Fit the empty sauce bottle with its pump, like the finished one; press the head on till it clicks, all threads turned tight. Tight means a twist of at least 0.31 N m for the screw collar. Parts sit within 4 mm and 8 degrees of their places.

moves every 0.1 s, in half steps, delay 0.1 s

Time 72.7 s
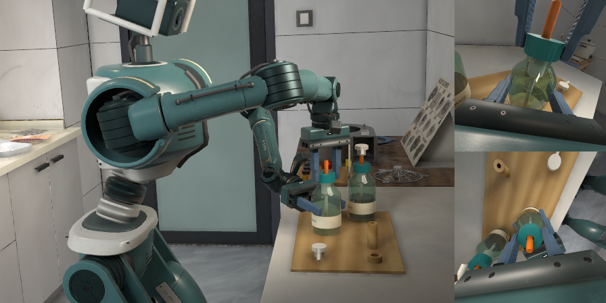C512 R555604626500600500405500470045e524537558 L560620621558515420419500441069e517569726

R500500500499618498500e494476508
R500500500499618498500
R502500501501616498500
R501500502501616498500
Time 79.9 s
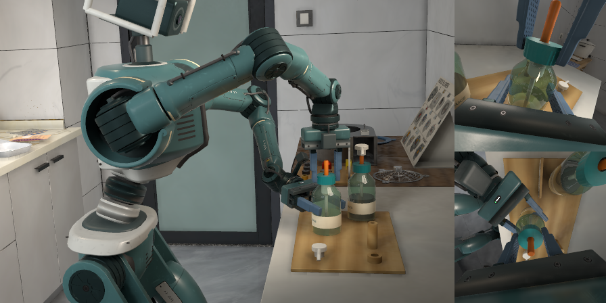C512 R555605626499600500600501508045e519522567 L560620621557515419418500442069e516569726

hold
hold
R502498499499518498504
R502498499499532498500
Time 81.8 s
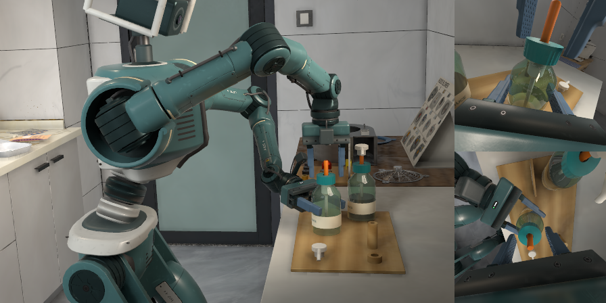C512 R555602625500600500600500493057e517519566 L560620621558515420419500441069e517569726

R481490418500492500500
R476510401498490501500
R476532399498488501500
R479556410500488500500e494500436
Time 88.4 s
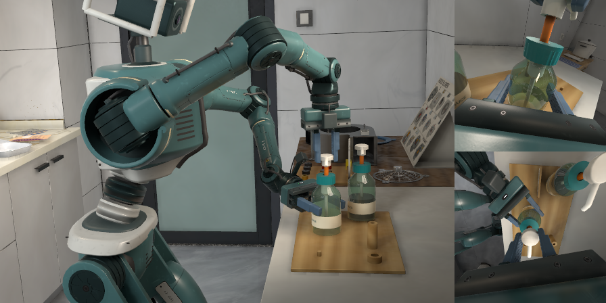C512 R556593626500600500599500513032e516517565 L559620621558515420419500441069e517569726

R500516500
R500504500498500501518 L500500500500500500517
R500502500
hold
hold
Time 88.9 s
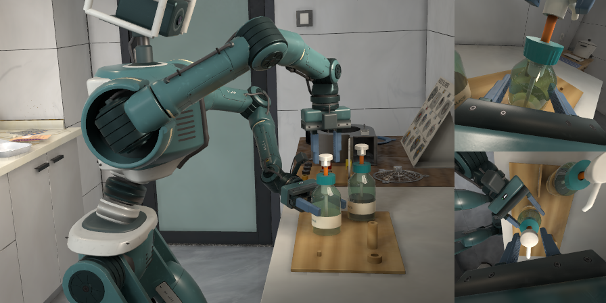C512 R556594626500600500599500513045e516517566 L560620621558515420419500441080e517570726

R500496500 L501500502500500500510
R500486500 L496500507
R499470498 L488498516
R498446492 L475496531
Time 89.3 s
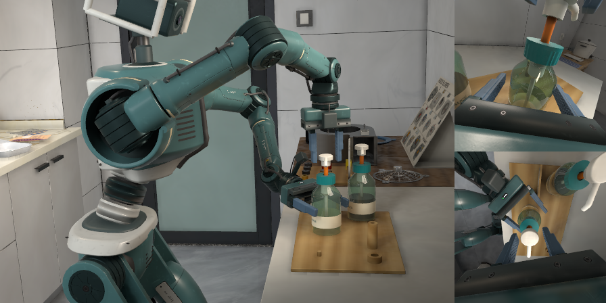C512 R556592626500600500599500513050e516516565 L559620621558515420419500441096e516569726

R495426483 L465492548
R494422462 L456480561
R491432449 L451470565
R492452453 L455464559
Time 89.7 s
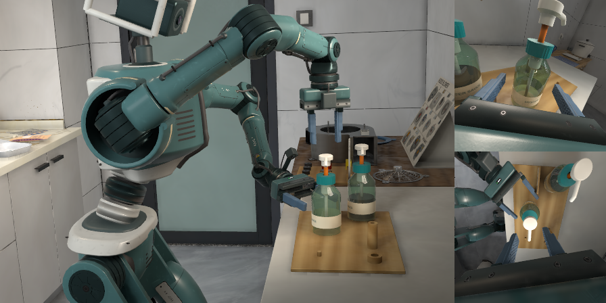C512 R555579622500600500599500513050e513510561 L553618630558515420419500441096e507566734

R494472469 L465464548
R498490486 L478472533
L487484520
R500500500 L494492508
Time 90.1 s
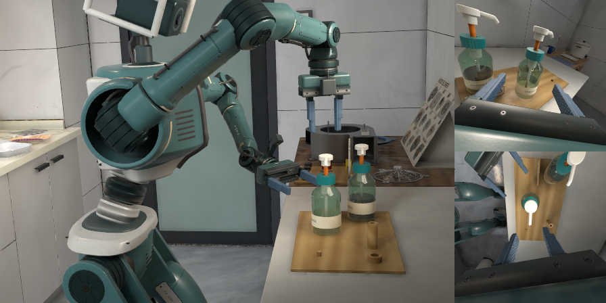C512 R554572615500600500599500513050e510506554 L545611641558515420419500441096e491559742

hold
hold
hold
L500502500
hold
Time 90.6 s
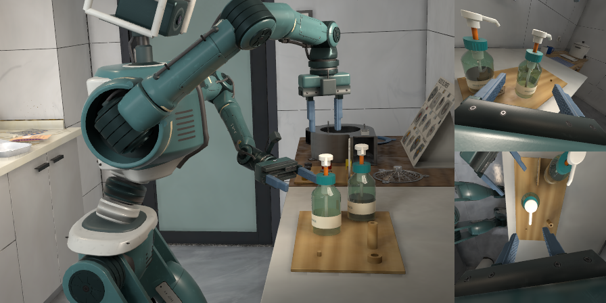C512 R554572615500600500599500513050e510506555 L544610642558515420419500441096e489558743

hold
L500500500
hold
hold
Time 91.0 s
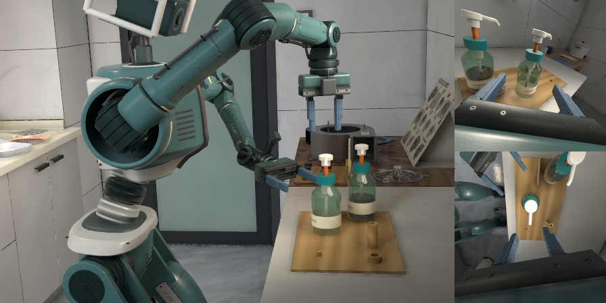C512 R554572615500600500599500513050e510506555 L544610642558515420419500441096e489558743

hold
hold
hold
hold
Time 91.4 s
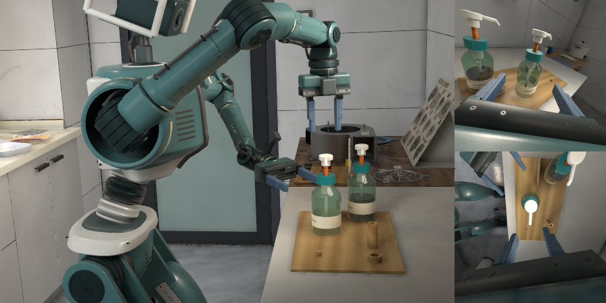C512 R554572615500600500599500513050e510506555 L544610642558515420419500441096e489558743

done
